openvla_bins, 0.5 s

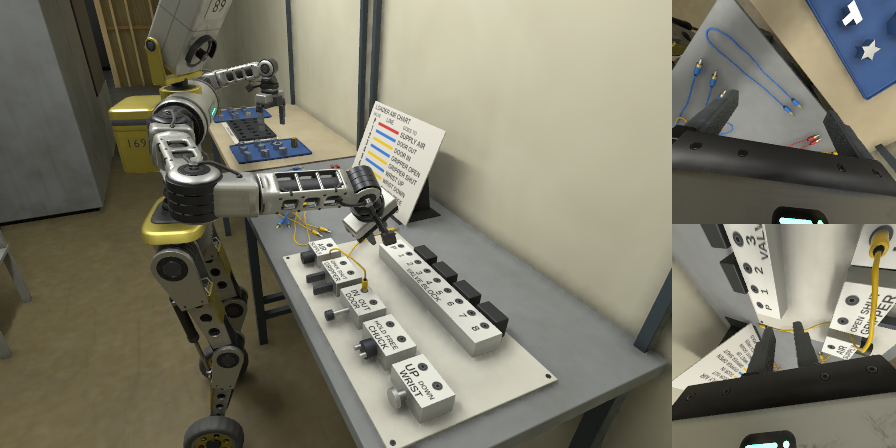R 94 24 923, 23 45 86, -75 65 -14, 24. L -244 -382 1553, 0 87 49, 52 -42 74, 110. Base. Camera 1491, 0 -87 -49

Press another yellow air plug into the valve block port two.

140 110 170 105 115 58 56 128 128 128 128 128 128 255 128 128 128
